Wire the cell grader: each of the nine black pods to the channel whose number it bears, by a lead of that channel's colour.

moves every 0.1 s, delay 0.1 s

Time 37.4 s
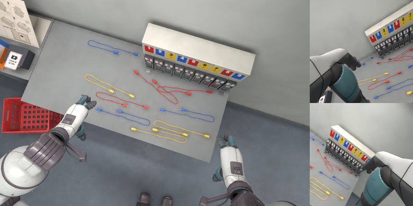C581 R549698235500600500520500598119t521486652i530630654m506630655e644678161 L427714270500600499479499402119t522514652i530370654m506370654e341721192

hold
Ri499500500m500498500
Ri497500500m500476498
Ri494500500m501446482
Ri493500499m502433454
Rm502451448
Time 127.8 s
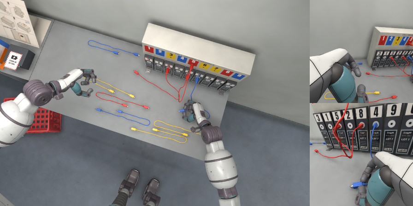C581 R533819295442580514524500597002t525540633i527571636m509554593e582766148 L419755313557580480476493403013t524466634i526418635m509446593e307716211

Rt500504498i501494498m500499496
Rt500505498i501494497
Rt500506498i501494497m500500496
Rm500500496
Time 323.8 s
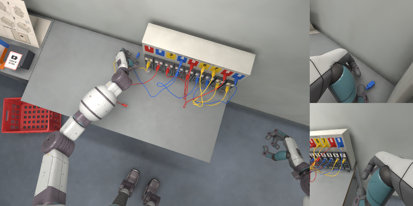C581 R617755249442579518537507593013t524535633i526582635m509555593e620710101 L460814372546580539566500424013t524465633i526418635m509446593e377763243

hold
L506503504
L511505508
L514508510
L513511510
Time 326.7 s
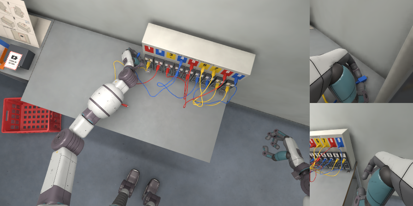C581 R617755249442579518537507593013t524535633i526582635m509555593e620710101 L467822377546580539566500424005t526462633i527426635m509446593e389764246

Lt499498499i500501498m500500498
Lt499497499i500502498m500501496
Lt499496499i501504499
Lt499495499i501505499m500500496
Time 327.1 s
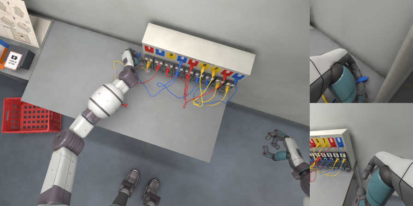C581 R617755249442579518537507593013t524535633i526582635m509555593e620710101 L467822377546580539566500424003t526461632i527428634m509446591e389764246

Lt499495499m500500496
Lt499495499i501504498m500500496
Lt499494499i501504498m500500496
L499502501m500500496
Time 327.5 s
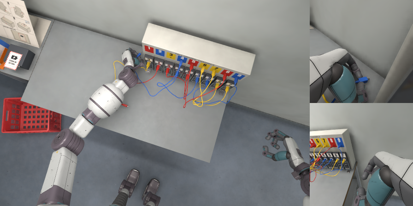C581 R617755249442579518537507593013t524535633i526582635m509555593e620710101 L467822377546580539566500424001t526460632i528430635m509446586e389764246

L499498501m500500496
L499493501i500505498m500500496
L500489501t500496499m500499497
L500486500t500498500i500503499
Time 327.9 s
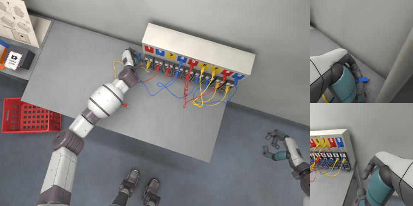C581 R617755249442579518537507593013t524535633i526582635m509555593e620710101 L467821377546580539566500425000t524458632i528429635m509446581e388764246

L500485499m500499501
L500485500m500500503
L500491500
Lm500500502
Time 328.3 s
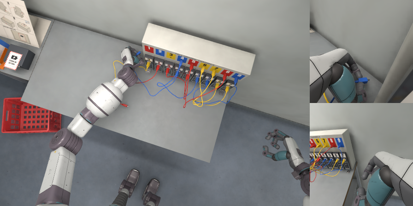C581 R617754249442579518537507593013t524535633i526582635m509555593e620710101 L467814377545580540566500425001t524459633i527429636m509445581e387762246

L500501500
hold
L500498500t501497499m500500501
L500491498500499499500t501494498i501506497e495497502
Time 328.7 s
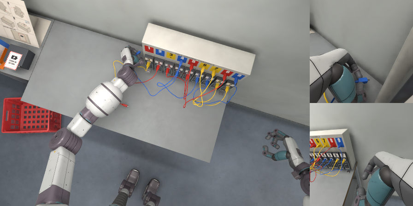C581 R617755249442579518537507593013t524535633i526582635m509555593e620710101 L467814378545580540566500425001t524459633i527429636m509445583e386762247

L499483495500499498500t501493497i501507496m500500499
L498474490499498496500t501493497m500499497
L496469484498497493500t501493497i501508496
L494465476497496490500t502492498i502509496m500499497
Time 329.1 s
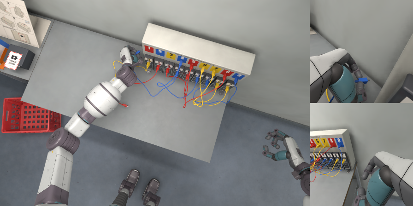C581 R617755249442579518537507593013t524535633i526582635m509555593e620710101 L467807375547578540567498426000t524458632i527429635m509445582e383762246

L493464469497495488500t502491497i502510495e473503486
L493463465496493486500t502489496i502512494e474504483
L494464463495492484500t502488495i502513493e478506481
L495465462495491484500t502486494i503515492e483507481
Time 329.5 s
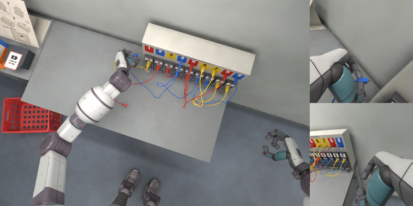C581 R617755249442579518537507593013t524535633i526582635m509555593e620710101 L464791363557571541571483432000t524457632i527430636m509444579e373763240

L496468461494490486500t503484493i504516490e489509483
L500468461492490486500e497510486
L505469461491490487500e505510489
L513469463491490487500t503485493e516511494
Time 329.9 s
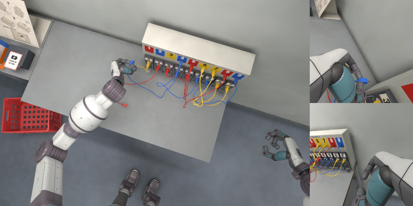C581 R617755249442579518537507593013t524535633i526582635m509555593e620710101 L463776347565561545574462445000t523457632i527430636m509444579e368767233

L522470466490490488500e528512500
L535476474489491489500e543511507
L545480485490492490500e553508513
L550488499491493491500e557503516
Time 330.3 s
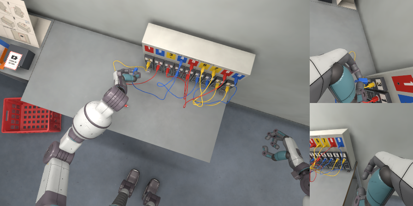C581 R617755249442579518537507593013t524535633i526582635m509555593e620710101 L471763333569555547572442462000t523457632i527430636m509444579e378772232

L549495510492494492500t503486494i503514491m500500499e555499517
L541496520494496494500t503488495i503513492e546494517
L530499523496497496500t503490496i502511494e535492516
L519500523t503489495i503512492
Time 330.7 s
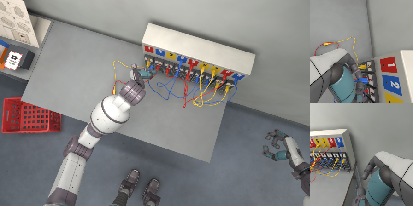C581 R618755249442579518537507593013t524535633i526582635m509555593e620710101 L491759337571553547568431475000t523457632i527430636m509444578e401772239

L511500519t503487495i502514492
L504499512t503485494i503515491
L501500504t503486494i503514491
Lt503488495i503513492
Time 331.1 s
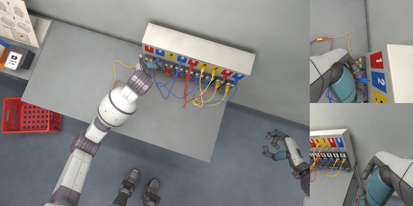C581 R617754249442579518537507593013t524535633i526582635m509555593e620710101 L497759345571552547567429477000t523457632i527430636m509444578e408769243

Lt503493497i501509494m500500499
Lt502494498i497508496
Lm500500501
Lm500500501
